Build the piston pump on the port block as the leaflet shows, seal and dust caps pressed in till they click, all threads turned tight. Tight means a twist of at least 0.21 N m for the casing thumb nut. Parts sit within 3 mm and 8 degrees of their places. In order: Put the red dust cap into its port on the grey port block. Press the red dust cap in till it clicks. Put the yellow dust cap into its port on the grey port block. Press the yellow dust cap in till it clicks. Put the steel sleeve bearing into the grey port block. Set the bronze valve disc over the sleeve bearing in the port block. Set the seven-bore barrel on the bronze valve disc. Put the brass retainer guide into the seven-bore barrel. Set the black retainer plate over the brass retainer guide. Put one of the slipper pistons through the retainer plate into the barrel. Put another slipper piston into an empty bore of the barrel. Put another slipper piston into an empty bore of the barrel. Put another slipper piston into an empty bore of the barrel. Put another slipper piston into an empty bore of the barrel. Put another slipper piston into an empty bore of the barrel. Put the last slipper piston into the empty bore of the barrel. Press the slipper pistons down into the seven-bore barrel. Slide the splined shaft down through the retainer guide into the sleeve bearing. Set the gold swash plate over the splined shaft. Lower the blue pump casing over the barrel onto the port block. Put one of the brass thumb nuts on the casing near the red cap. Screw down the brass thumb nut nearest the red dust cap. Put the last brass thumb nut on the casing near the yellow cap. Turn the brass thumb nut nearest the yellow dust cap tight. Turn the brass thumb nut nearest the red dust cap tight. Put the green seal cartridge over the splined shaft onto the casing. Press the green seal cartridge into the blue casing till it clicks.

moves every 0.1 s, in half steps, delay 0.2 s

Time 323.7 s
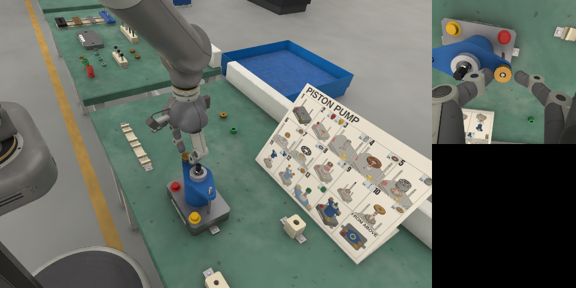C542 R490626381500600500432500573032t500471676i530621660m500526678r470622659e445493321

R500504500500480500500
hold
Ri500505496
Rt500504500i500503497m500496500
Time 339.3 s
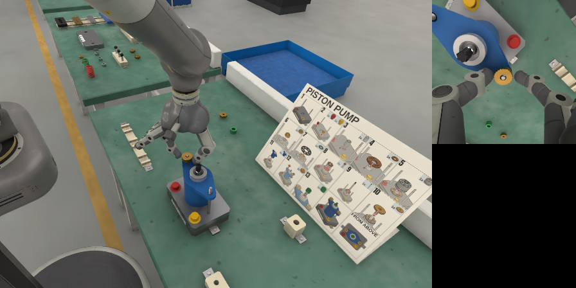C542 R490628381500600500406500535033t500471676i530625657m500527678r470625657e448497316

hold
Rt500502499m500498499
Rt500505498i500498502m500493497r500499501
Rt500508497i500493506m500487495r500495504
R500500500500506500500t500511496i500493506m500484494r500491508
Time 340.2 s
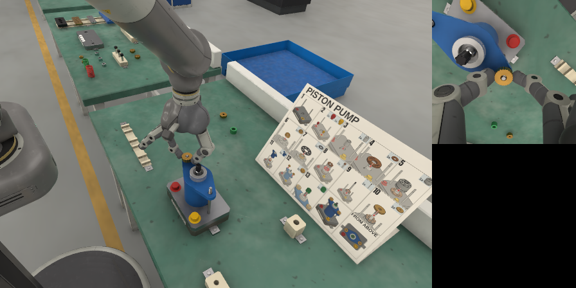C542 R490629381500600500412500548024t500475676i530618663m500522678r470617663e448496318

R500498500500604500500i500492505r500492505
R500500500500604500500i500492505
R500500500501604498500i500492505r500494503
R500498500501604498500i500492504r500494503e487486527
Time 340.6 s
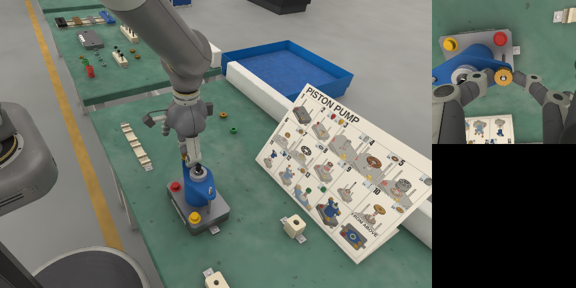C542 R490629381500600500472500596024t500474676i530608670m500522678r470607670e445492325

R500500500500604500500
R500500500500604500500i500496502r500495503
R500498500500604500500i500496502r500495502
R500500500500604500500
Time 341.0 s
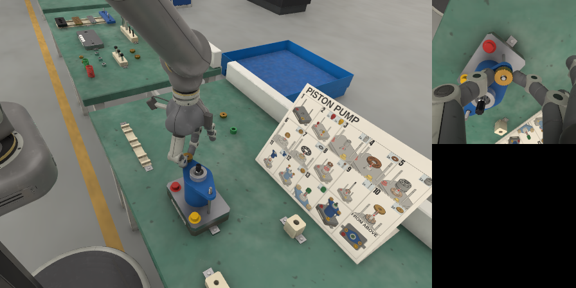C542 R490629381500600500549500587024t500475676i530598675m500522678r470601674e442489332

R501500498500604500500e489492524
R500500500501604498500i500499500r500498501
R500500500501602498500
R500500500500596500500
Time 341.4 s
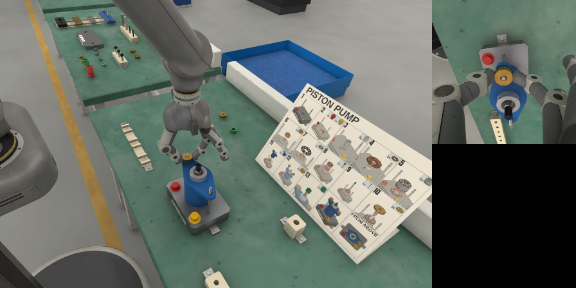C542 R490629381500600499597500526024t500475676i530595676m500522678r470596676e439486339

R500500500500560500500
hold
hold
hold
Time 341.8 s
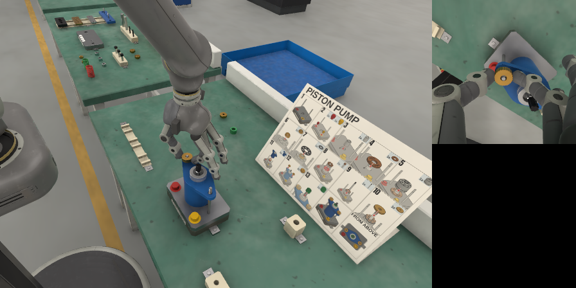C542 R490629381500600500592500461024t500475676i530594676m500522678r470594677e437485344

R500496500t500505499m500493498
R500492500500492500500t500499500m500499500
R500492500500456500500t500499500m500501500e501500484
R500492500500418500500t500498500m500502500e506504473
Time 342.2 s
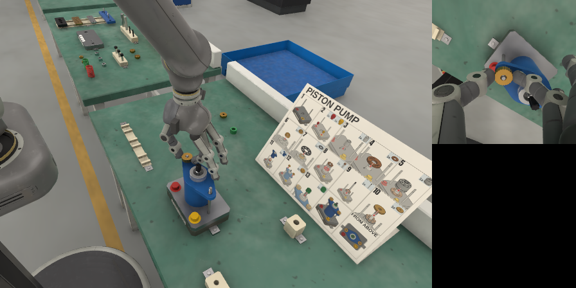C542 R490628381500600500592499462025t500474676i530594676m500522678r470594677e437485344

R500496500500400500500t500498499m500502499
R500498500499396502500
R499500502499396502500t500499500
R500500500500396500500i500514493m500502500r500514493
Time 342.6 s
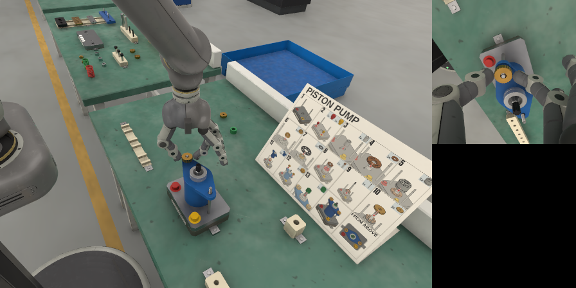C542 R490627381501600500598499522030t500472676i530594676m500525678r470594677e437485339

R500500500500396500500i500517491r500519489e514512466
R499500502499396502500i500517490r500522486
R500500500499396502500i500516489r500516489
R500500500500396500500i500514490r500512491e513516465
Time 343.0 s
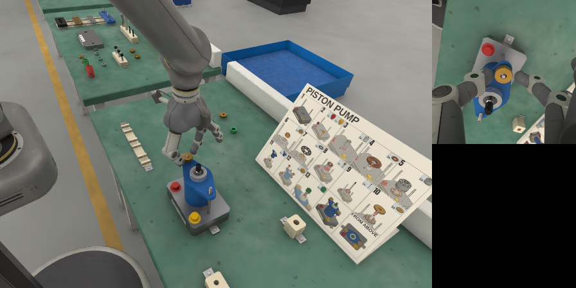C542 R490627381500600500552500585033t500471676i530608670m500527678r470608669e440487333

R498500499500396500500i500510492r500507494
R498500499500398500500
R500502500500398500500i500502498r500503497
R500502500500396500500i500503497r500504496e518522464
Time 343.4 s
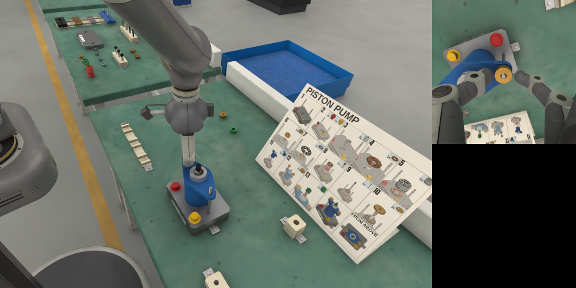C542 R490627381500600500475500597033t500471676i530622659m500527678r470622660e443491326

R498506499500396500500
R499510497498404499500r500505496
R500508500498440499500i500504496
Rr500503497
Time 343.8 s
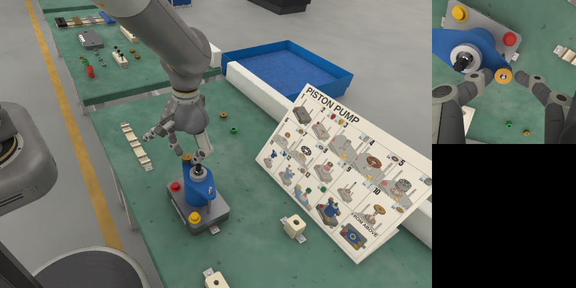C542 R490628381500600500414500551033t500471676i530622660m500527678r470622660e447495318

hold
hold
Rt500504500i500503497m500497500
Rt500505500m500496500
Rt500505500m500496500
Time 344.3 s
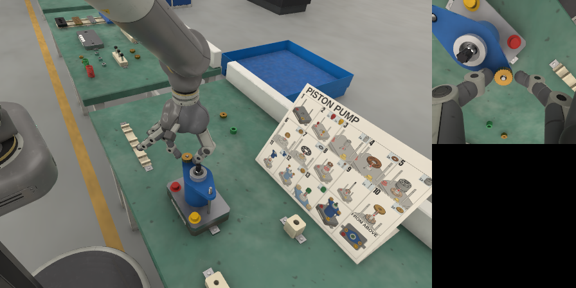C542 R490629381501600500406501535033t500471676i530622659m500527678r470625656e448497317

Rt500499500i500503497m500496500
Rt500502499m500498499r500499501
Rt500506498i500502498m500493498r500496503
Rt500510497i500498502m500488496r500493506
Rt500511497i500494505m500487496r500493506
R500500500500506500500i500492506m500486496r500492506
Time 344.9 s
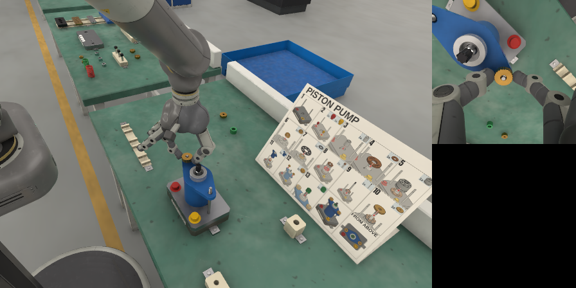C542 R490629381501600500406501535026t500474676i530620661m500523678r470622659e448497317

R499500502500544500500i500492506r500492506e497496508
R499500502500584500500i500494504r500492506
R500500500500600500500i500495504m500487495r500492505
R499500502500604500500i500495503r500492505
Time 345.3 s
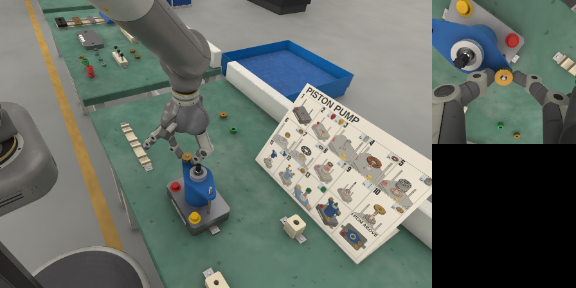C542 R490629381501600500417501556024t500475676i530612668m500522678r470613666e448496318

R500500500500604500500i500495503r500492505
R500500500501604498500r500492505e487484527
R500500500501604498500i500496502r500492504
R500500500502604501500
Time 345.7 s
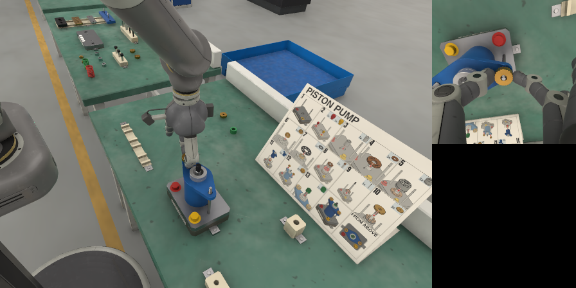C542 R490629381500600499481501598024t500475676i530605672m500522677r470604672e445492325

R502500501502604501500i500497502
R502500501501604498500i500497502r500497501
R500500500501604498500
R500498500500604500500i500499500e489490524
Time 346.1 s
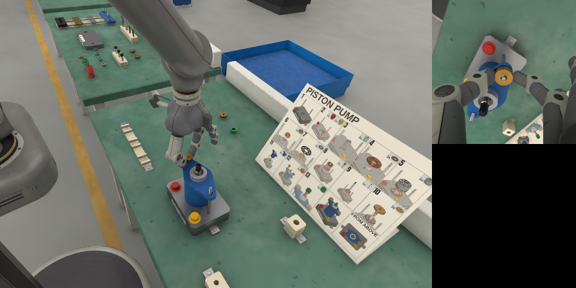C542 R490629381500600500558500582024t500475676i530602673m500522677r470597675e442489332

R501498498500602500500
R501500498501604498500
R500498500501604498500i500498501
R501498498500596500500
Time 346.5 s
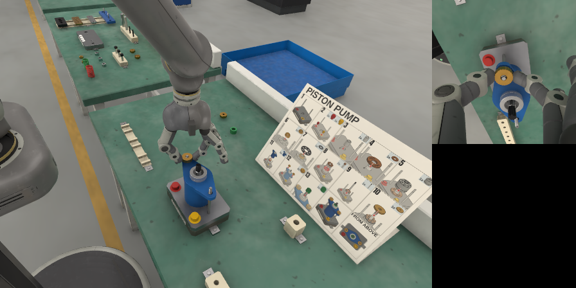C542 R490629381500600500599500516024t500475676i530600674m500522677r470595676e439486339

R501498498500558500500
R501498498501520498500
hold
hold
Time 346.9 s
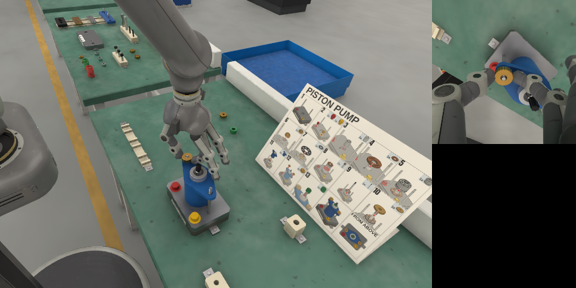C542 R490629381500600500592500461025t500475676i530598675m500522677r470595676e437485344

R500496500t500507498i500499500m500490497
R500492500500492500500t500503499m500497499
R500490500499456502500t500499500i500501500m500501500e502502482
R500490500499416502500t500498500i500501500m500502500e506504473
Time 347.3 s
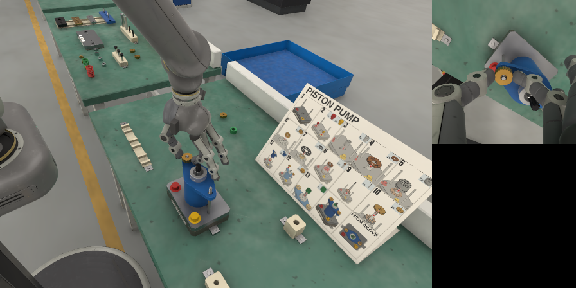C542 R490629381501600500592499461025t500475676i530597676m500523678r470595676e437485344

R501494498500398500500t500497500m500502500e508506472
R500500500500396500500
R499502502500396500500i500501499r500502499
R499500502500396500500i500513492m500501500r500515492
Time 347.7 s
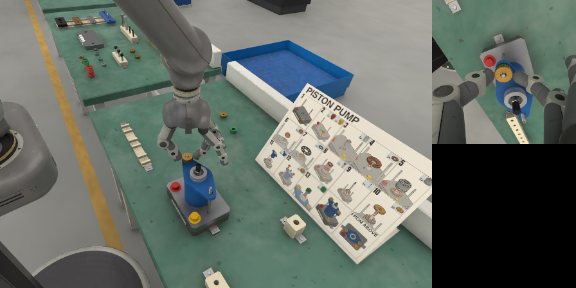C542 R491627381500600500597500522030t500472676i530598675m500525678r470595676e437485339

R500500500500396500500i500516490r500517491e513512468
R500500500499396502500i500516490m500501500r500516490
R500500500497398501500i500515489r500515489
R499500502500398500500i500510491r500513490e514516466
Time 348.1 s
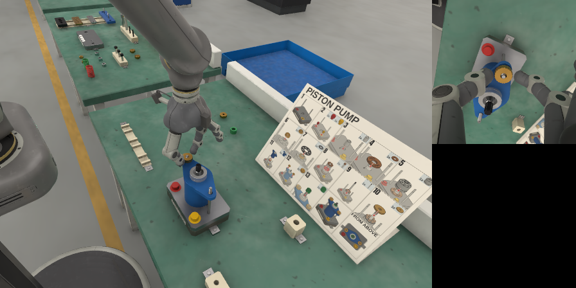C542 R490627381500600500552500586032t500471676i530611668m500526678r470609669e440487333

R497500501500396500500i500506494
R499500497500396500500i500504496r500505496
R500500500500396500500i500503497e516520465
R500502500500398500500i500503497
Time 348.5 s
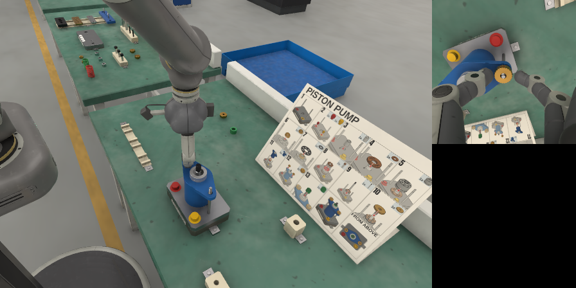C542 R490627381500600500475500597033t500471676i530619662m500527678r470623658e443490326

R498506499500398500500
R498510499497404501500i500503497
R500508500498440499500i500507494
R501504503500480500500
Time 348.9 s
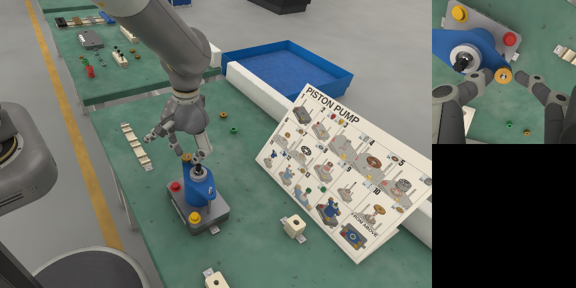C542 R490628381500600500414500551033t500471676i530618663m500527678r470624657e446495319

R500500500500498500500i500508493e504506493
Ri500503497
hold
Rt500505500m500496500
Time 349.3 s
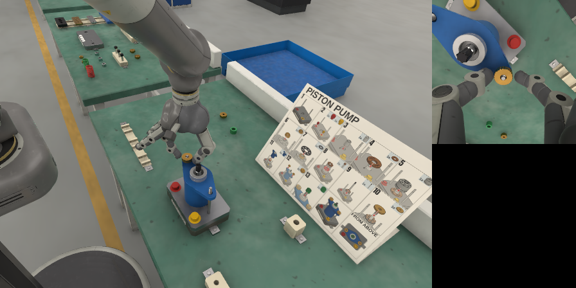C542 R490629381501600500406501535033t500471676i530625657m500527678r470624657e448497317

Rt500506500m500495500
Rm500495500
Rt500500499m500499500
Rt500504498i500499501m500494498r500499501
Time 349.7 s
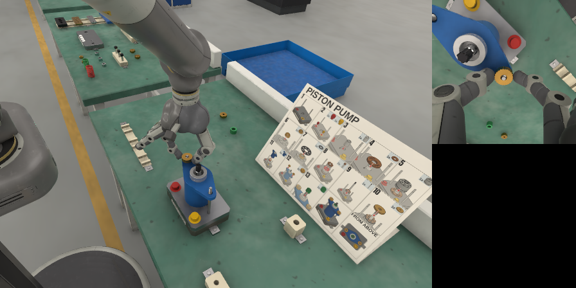C542 R490629381501600500406501535027t500474676i530625657m500524678r470624657e448497316

Rt500508497i500493506m500489496r500493506
R498500499500508500500t500511497m500485495
R500500500500544500500t500511497i500492506r500492506
R499500502500582500500i500492506r500492506
R499498502500602500500i500492506r500492506
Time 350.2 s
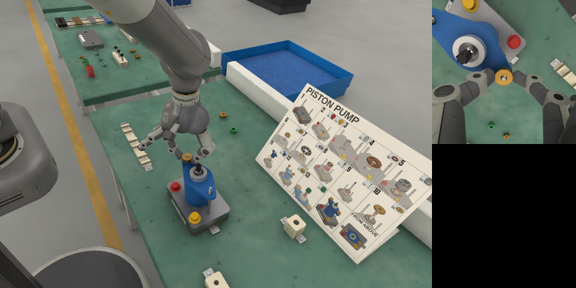C542 R490629381501600500409501541025t500475676i530619662m500522678r470619662e448497317

R499500502502606501500i500492505r500492505
R500500500503604499500i500492505r500492505e487484527
R500500500500604500500i500492505r500492505
R500500500500604500500i500492505r500492505
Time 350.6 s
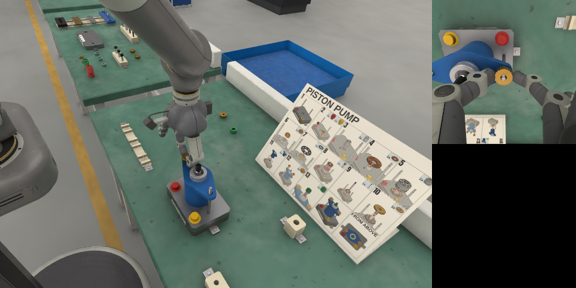C542 R490629381500600500463500593024t500475676i530609669m500522678r470609669e446493323

R500500500500604500500i500492505m500486495r500493504e486486529
R500500500501604498500
R502500501501604498500
R500500500502604501500
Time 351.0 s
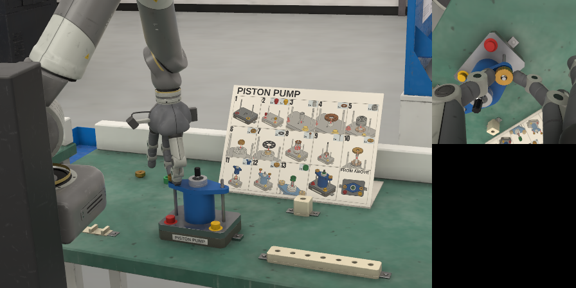C518 R469646653501600500480500598024t500475676i530600674m500523678r470600674e459507584

R502498499501604502500r500498501e479490513
R502498499502604499500
R500498500502604499500
R500498500500602500500
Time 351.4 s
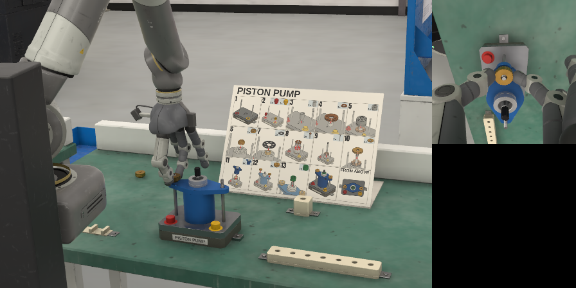C518 R469647653500600500556500583024t500475676i530598676m500522678r470598675e453505588

R502498499500596500500e481496512
R502498499500560500500
R502498499500520500500
hold
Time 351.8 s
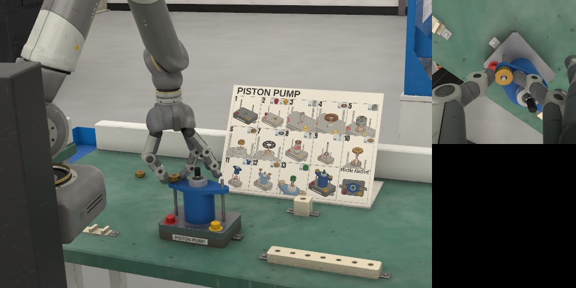C518 R469646653500600500597500524024t500475676i530598676m500522678r470597676e447503591

hold
R502496499t500505499m500493498
R502492499500492500500t500500499m500499500
R500490500500456500500t500499500m500501500
R500490500500416500500t500498500m500503500
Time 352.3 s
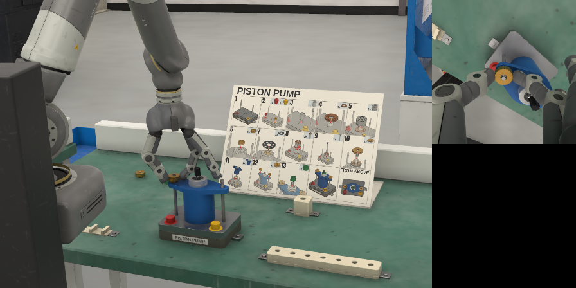C518 R469646653500600500598500522025t500474676i530598676m500523678r470597676e447503591

R500496500500398500500t500498500m500503500
R498500501500396500500e527508482
R498502501500396500500i500509495r500509495
R500500500500396500500i500515491r500516490
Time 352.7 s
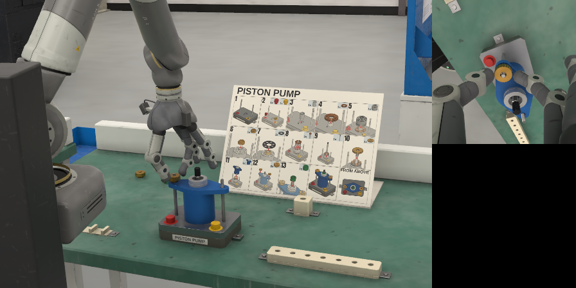C518 R469645653500600500567500574031t500472676i530598676m500526678r470597676e449503589

R498500501498396501500i500515491m500501500r500520487
R498500501497396499500i500513491r500516489e531514481
R500500500500396500500i500510492r500512491
R499500498500398500500r500507494
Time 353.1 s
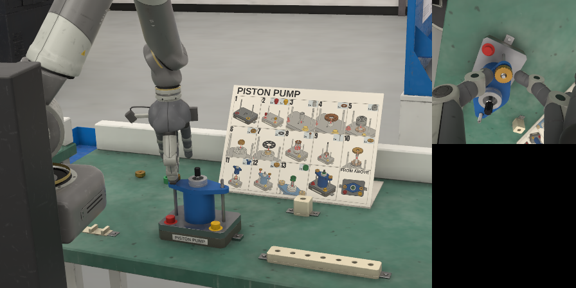C518 R468645653500600500493500600032t500471676i530613667m500527678r470614665e455505585

R499500498500398500500i500505496
R499500498498396501500i500505496r500502498
R500500500500396500500i500505496e536520481
R500502500500398500500i500505495r500501499
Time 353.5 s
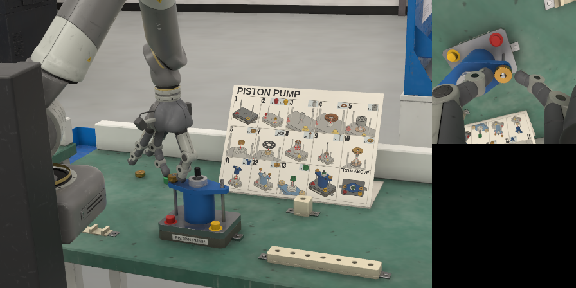C518 R468645653500600500424500565033t500471676i530618663m500527678r470623658e461508581

R499506498500396500500
R500510500499404498500i500504496
R500508500499442498500e521518494
R500504500500480500500e511510495
